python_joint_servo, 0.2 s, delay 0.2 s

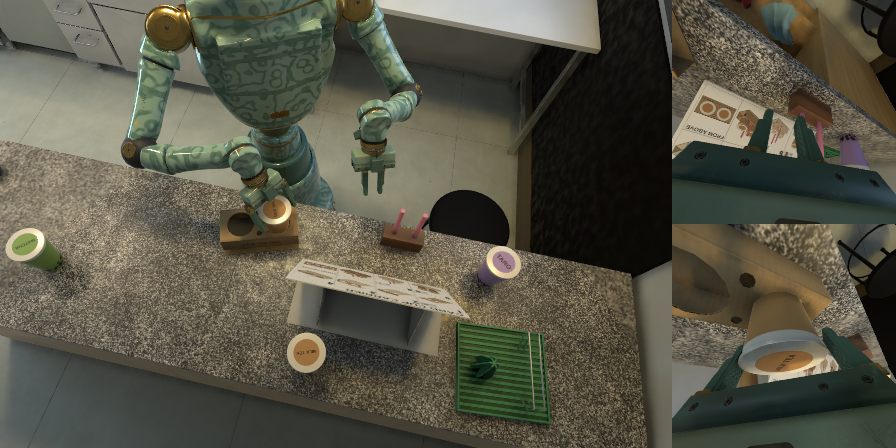R joints 51 34 -61 117 68 -97 68, 478 -90 973, 46 26 -85, -48 87 0, 102. L joints 38 29 -33 120 76 -127 83, 492 181 1012, 49 -7 -87, 12 99 -1, 30. Torso joints 386. Base. Camera 1026 -148 2052, -40 17 -90, 30 95 5
right.servo_j([0.890, 0.600, -1.060, 2.042, 1.182, -1.690, 1.188])
right.gripper.move(0.102)
left.servo_j([0.661, 0.514, -0.579, 2.100, 1.320, -2.220, 1.451])
left.gripper.move(0.030)
torso.move(0.386)
base.move(0.000, 0.000, 0.000)

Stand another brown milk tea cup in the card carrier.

right.servo_j([0.906, 0.607, -1.055, 2.064, 1.215, -1.721, 1.212])
right.gripper.move(0.101)
